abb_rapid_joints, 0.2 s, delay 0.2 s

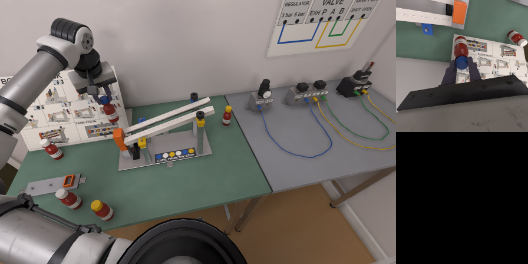R joints -67 97 76 94 93 94 128, 789 195 247, 24 10 -97, -41 91 -1, 26. Torso joints 688. Base. Camera 246 -16 627, 64 -14 -75, -21 -98 0
MoveAbsJ [-66.6,97.4,75.9,93.7,93.1,93.6,128.5], vmax, fine, tool0;
g_MoveTo 26.0;
Set_torso [687.8];
Set_base [0.0,0.0,0.0];

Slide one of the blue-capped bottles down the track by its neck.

MoveAbsJ [-51.6,105.2,75.4,84.9,84.9,103.9,96.7], vmax, fine, tool0;
g_MoveTo 17.5;
Set_base [0.1,0.1,0.0];
